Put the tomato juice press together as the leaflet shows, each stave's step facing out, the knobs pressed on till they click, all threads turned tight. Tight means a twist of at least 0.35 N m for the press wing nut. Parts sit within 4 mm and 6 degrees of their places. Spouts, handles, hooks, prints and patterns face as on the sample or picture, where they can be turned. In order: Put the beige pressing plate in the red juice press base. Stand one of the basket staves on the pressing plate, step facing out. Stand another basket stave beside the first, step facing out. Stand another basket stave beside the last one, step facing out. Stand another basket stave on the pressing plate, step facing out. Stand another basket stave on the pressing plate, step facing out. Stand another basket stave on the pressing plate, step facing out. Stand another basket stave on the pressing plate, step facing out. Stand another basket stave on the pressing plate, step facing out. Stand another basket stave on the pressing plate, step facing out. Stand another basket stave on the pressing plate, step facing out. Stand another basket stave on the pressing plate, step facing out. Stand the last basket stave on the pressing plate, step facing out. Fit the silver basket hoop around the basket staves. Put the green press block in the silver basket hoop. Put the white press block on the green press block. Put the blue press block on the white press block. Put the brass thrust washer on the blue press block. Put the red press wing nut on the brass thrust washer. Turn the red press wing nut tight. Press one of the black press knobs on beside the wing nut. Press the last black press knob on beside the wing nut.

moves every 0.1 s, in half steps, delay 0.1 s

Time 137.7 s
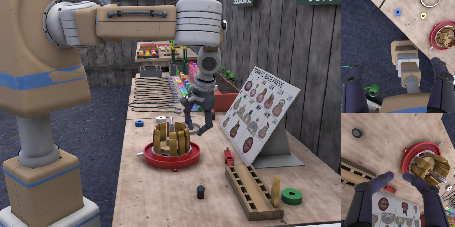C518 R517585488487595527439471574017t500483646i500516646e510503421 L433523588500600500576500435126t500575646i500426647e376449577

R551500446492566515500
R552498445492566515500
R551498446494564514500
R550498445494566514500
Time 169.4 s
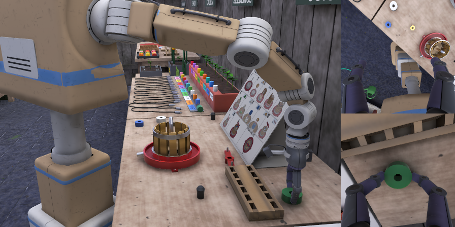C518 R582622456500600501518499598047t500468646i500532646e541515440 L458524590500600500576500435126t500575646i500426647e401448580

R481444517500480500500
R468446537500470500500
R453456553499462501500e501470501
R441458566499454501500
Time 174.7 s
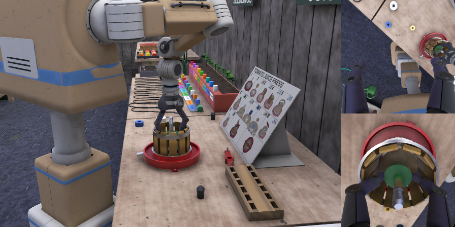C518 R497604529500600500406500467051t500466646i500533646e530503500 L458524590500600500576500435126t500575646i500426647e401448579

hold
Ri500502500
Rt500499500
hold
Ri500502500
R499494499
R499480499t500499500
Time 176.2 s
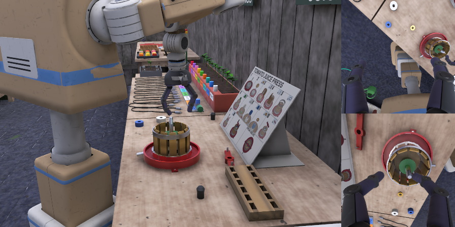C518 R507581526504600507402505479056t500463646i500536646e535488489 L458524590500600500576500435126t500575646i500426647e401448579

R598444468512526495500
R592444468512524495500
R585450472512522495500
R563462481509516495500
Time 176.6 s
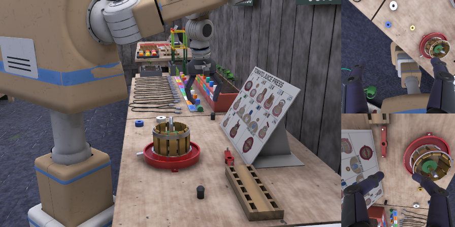C518 R528569520509599514400509498056t500463646i500536646e541482467 L458524590500600500576500435126t500575646i500426647e401448580

R540474488506512497500
R519484494
hold
hold
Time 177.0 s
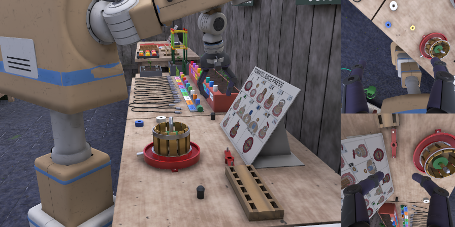C518 R536565517511598517401510506056t500463646i500536646e542482456 L458524590500600500576500435126t500575646i500426647e401448580

hold
hold
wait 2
R494496500
hold
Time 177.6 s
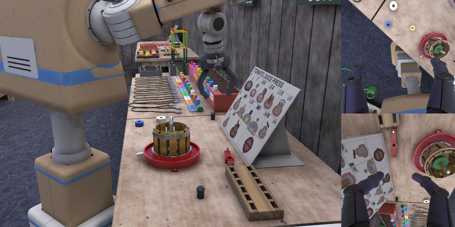C518 R536565517512598517401511506056t500463646i500536646e541482456 L458524590500600500576500435126t500575646i500426647e401448580

hold
R497498500
B500500499
B500500494
B500500484
B500500473
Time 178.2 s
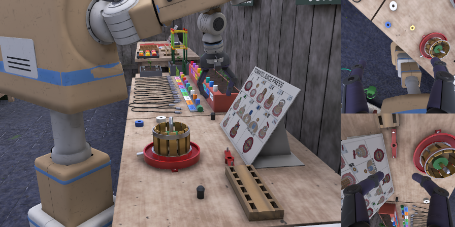C518 R536565517512598517401511507056t500463646i500536646e541482456 L459524590500600500576500435126t500575646i500426647e401448580

B500500462
B500500451
B500500443
B500500436
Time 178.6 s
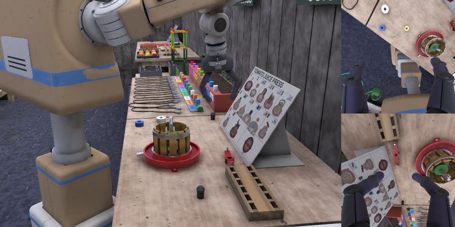C518 R538565503513598516402511517056t500463646i500536646e536482442 L469524584500600500568500427126t500575646i500426647e411448580

B500500430
B500499425
B500499422
B500500422
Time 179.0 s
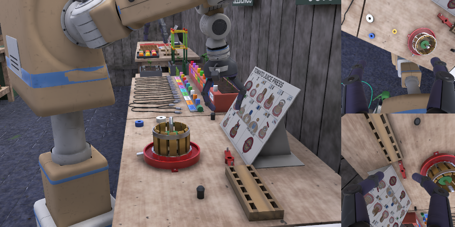C518 R536565477517598513408511537056t500463646i500536646e522482418 L486524571500600500552500414126t500575646i500426647e428448579

B500500423
B500500426
B500500430
B500500436
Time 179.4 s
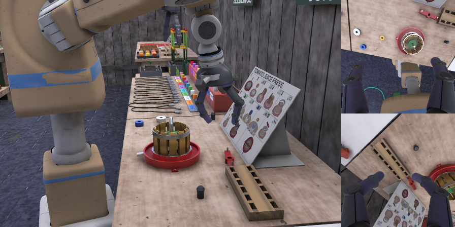C518 R528565450519598509419511558056t500463646i500536646e500482395 L501524552500600500530500405126t500575646i500426647e447448574

B500500444
B500500451
B500500462
B500500473
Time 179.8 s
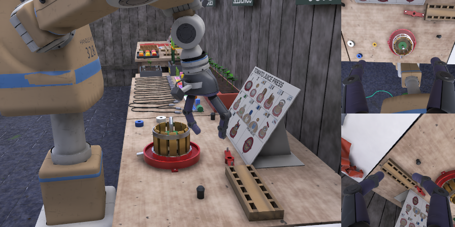C518 R518565430520598505430511571056t500463646i500536646e481482382 L509524536500600500513500401126t500575646i500426647e460448567

B500500485
hold
hold
L494506511500490500500t500497500i500504500 B500500500
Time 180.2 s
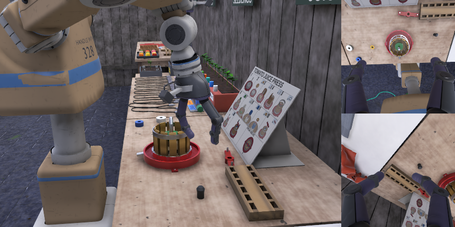C518 R514565425520598504434511575056t500463646i500536646e475482378 L511524531500600500508500400126t500575646i500426647e463448565

L490516522500478500500t500488500i500512500
L487528536500462500500t500488500i500512500
L485538549500446500500t500489500i500511500
L481546557500438500500t500493500i500511500
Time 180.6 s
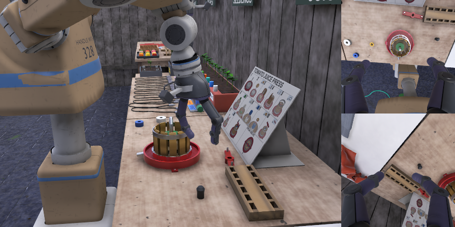C518 R514565425520598504434511575056t500463646i500536646e475482378 L510527535500600500524501403112t500565646i500436647e465450571

L480548561500434500500t500494500i500511500
L478550563500430500500t500495500i500511500
L481550560501432499500t500494500i500511500
L480550561501432499500t500493500i500511500
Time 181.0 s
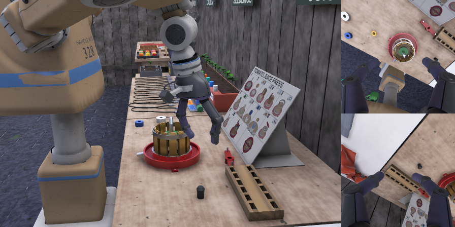C518 R514565425520598504434511575056t500463646i500536646e475482378 L507538548500600500567500426092t500556646i500448647e468456586

L480550561500432500500t500492500i500511500
L480550561500432500500t500492500i500504500e496534555
L481550560500432500500t500492500i500505500e493532549
L481550560500432500500t500492500
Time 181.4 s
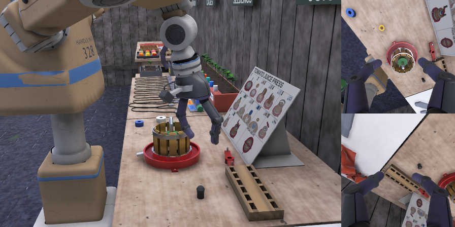C518 R514565425520598504434511575056t500463646i500536646e475482378 L503550561500600500595500469072t500548646i500460647e467464600

L480548561500432500500t500502500i500501500
L480548561501432499500t500494499i500515497
L480550561500432500500t500496500i500501500
L483550559500432500500t500490499i500512498
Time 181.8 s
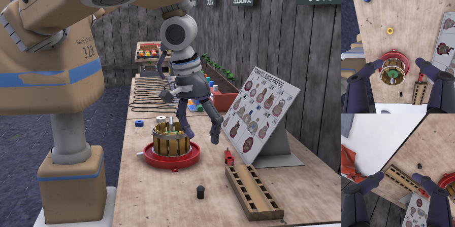C518 R514565425520598504434511575056t500463646i500536646e475482378 L500561575500600500598500521064t500543646i500463647e464473612

L481550560500432500500t500499500i500493501
L481548560501432499500e478534533
L481550560501432499500
L481548560500434500500
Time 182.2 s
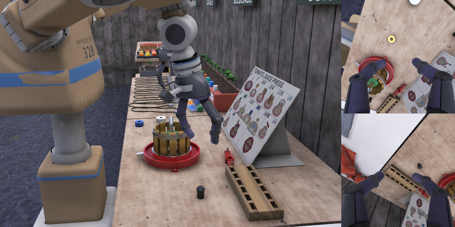C518 R514565425520598504434511575056t500463646i500536646e475482378 L496573588500600500575500566055t500537646i500466646e459481621

L481548560500432500500i500499500
L481550560500430500500
L481550557501432499500
L481550560501432499500
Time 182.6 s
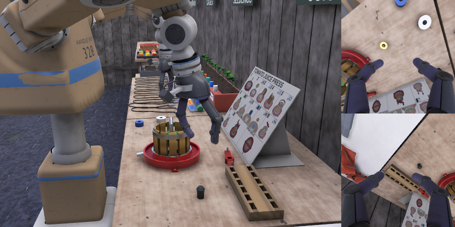C518 R514565425520598504434511575056t500463646i500536646e475482378 L493584601500600499533501594060t500538646i500462647e453490628

L481548560500432500500
L480550561500432500500
L481550557501432499500e477542516
L481550557501432499500e478540512
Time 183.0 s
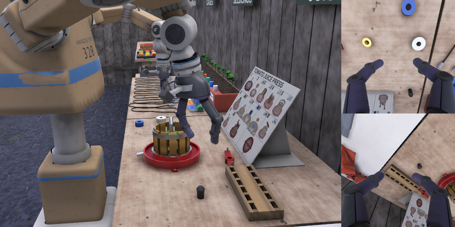C518 R514565425520598504434511575056t500463646i500536646e475482378 L489596614500600499482501598060t500538646i500462647e447498633

L480550558500432500500e483534508
L483548553500436500500
L486546542501444499500
L490542525501464499500
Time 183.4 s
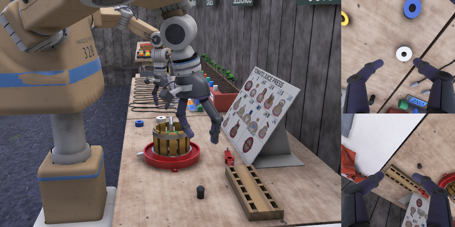C518 R514565425520598504434511575056t500463646i500536646e475482378 L486607627499600499436500577060t500538646i500462647e442505635

L494536511501484499500
L497520503
hold
hold
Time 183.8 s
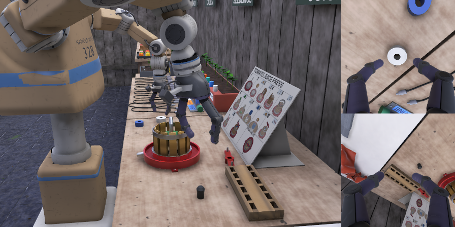C518 R514565425520598504434511575056t500463646i500536646e475482378 L485615631500600500424500565060t500538646i500462647e443509634

hold
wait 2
L499494496
hold
hold
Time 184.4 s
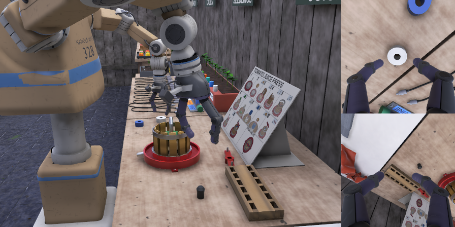C518 R514565425520598504434511575056t500463646i500536646e475482378 L485615630500600500424500565060t500538646i500462647e443509634

hold
L499506499
L499516499
L499524499
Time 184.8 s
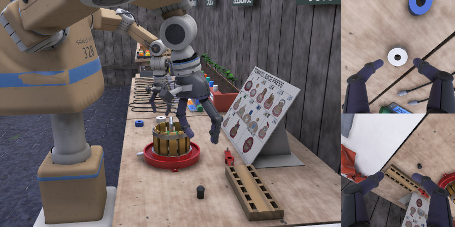C518 R514565425520598504434511575056t500463646i500536646e475482378 L485616630500600500424500565060t500538646i500462647e443510634

L499530499t500495500i500505500
L499526499
L499520499t500495500i500505500
Lt500495500i500505500
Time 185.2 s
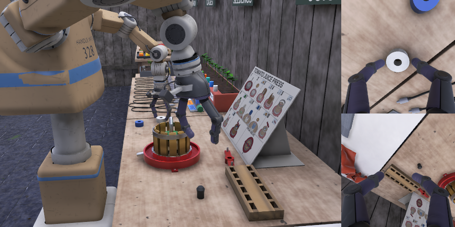C518 R514565425520598504434511575056t500463646i500536646e475482378 L485623630500600500424500565052t500535646i500466647e446513633

L499500499t500495500i500505500
Lt500495500i500505500
Lt500495500i500505500
Lt500498499i500503499
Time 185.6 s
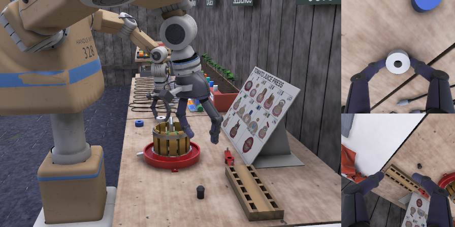C518 R514565425520598504434511575056t500463646i500536646e475482378 L485624630500600500424500565043t500530646i500470647e446514632

Lt500493498i500511497
L499494499t500489497i500518495
L499480499t500487496i500520494
L497462497t500486496i500520494
L499450487500508500500
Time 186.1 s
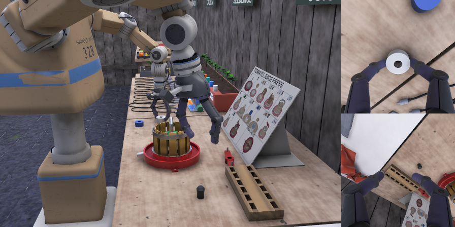C518 R514565425520598504434511575056t500463646i500536646e475482378 L485622630500600500424500565040t500529646i500472646e446513633

L501444472500518500500
L504446448500526500500e506474500
L507452430500532500500e519474494
L510452410500538500500
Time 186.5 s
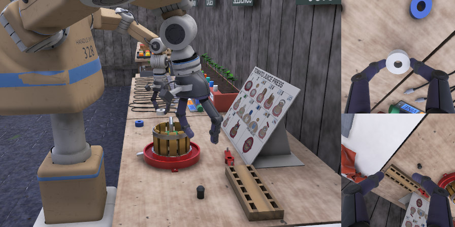C518 R514565425520598504434511575056t500463646i500536646e475482378 L486612624501600500432500573040t500528646i500472646e443508634

L510452400500542503500
L510450394500546503500
L511450396499544501500
L511450396500544500500e562472461
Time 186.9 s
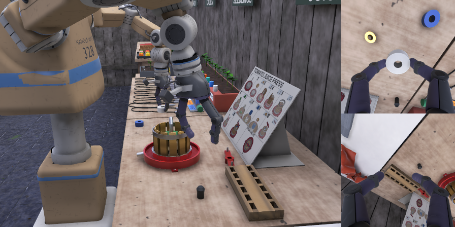C518 R514565425520598504434511575056t500463646i500536646e475482378 L488602604500600500458500591040t500528646i500472646e451503631

L511450396500544500500e565470452
L511450396499544501500e567470440
L511450396499544501500
L511450396499544501500e561462427
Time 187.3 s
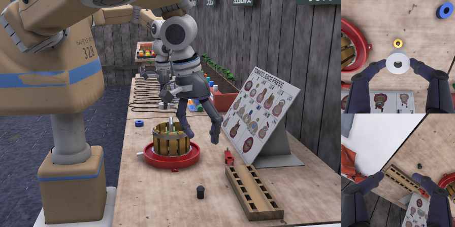C518 R514565425520598504434511575056t500463646i500536646e475482378 L491591581501600500490500600040t500528646i500472646e465497620

L510450394499546501500e557450414
L511448396500546500500e548450413
L511450399500544500500e540462416
L509454403499542501500e531468418
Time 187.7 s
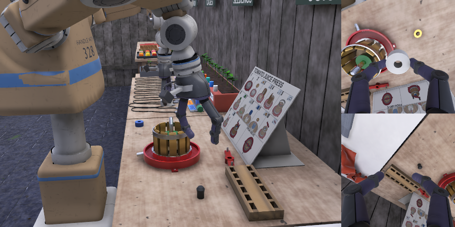C518 R514565425520598504434511575056t500463646i500536646e475482378 L494580558500600501524499597040t500528646i500472646e476487603

L507460413499538501500
L507474424499532499500
L505496437499528499500
L506520449499526499500
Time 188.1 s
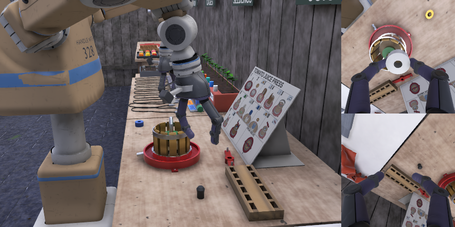C518 R514565425520598504434511575056t500463646i500536646e475482378 L496573538500600501551499586040t500528646i500472646e482481585

L505536461500522500500
L501538477499514501500
L498536491
L497520500499502499500
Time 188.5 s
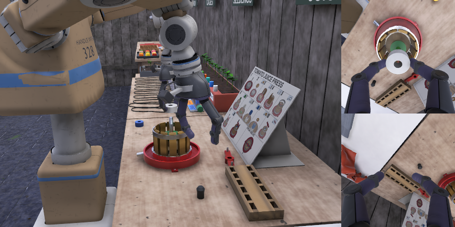C518 R514565425520598504434511575056t500463646i500536646e475482378 L497579529499600501564500577040t500528646i500472646e485486576

hold
hold
hold
hold
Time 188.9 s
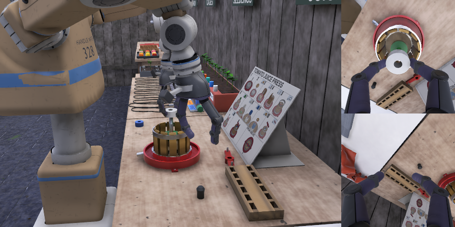C518 R514565425520598504434511575056t500463646i500536646e475482378 L497582529500600500565500576040t500528646i500472646e485488575

L498498504
L497498505
hold
hold
hold
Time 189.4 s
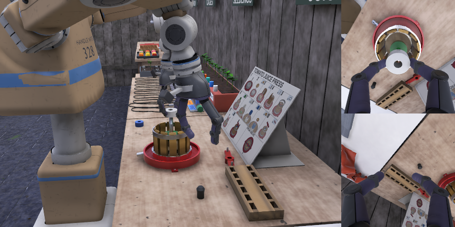C518 R514565425520598504434511575056t500463646i500536646e475482378 L497582529500600500565500576040t500528646i500472646e485488576

L497502503
L497508503
L497512503
L497516503
L497528503
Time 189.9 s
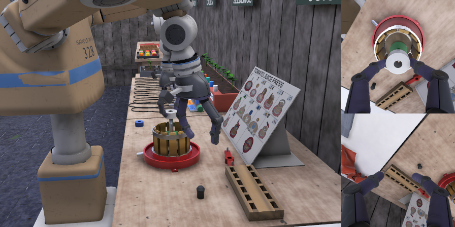C518 R514565425520598504434511575056t500463646i500536646e475482378 L497584529500600500565500576040t500528646i500472646e486489576

L499538501
L499548501
L499552501e505534490
L497540503e503522492
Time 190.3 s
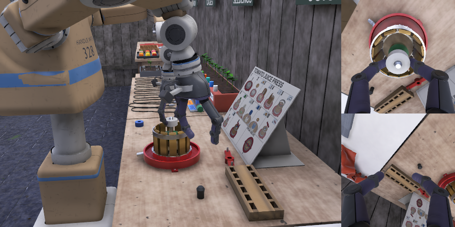C518 R514565425520598504434511575056t500463646i500536646e475482378 L497593529500600500565500576040t500528646i500472646e487496574

L497524503t500490497i500515496e502518496
L497510503t500497499i500505499e503510500
Lt500501500i500499500
L499498501t500503500i500497500
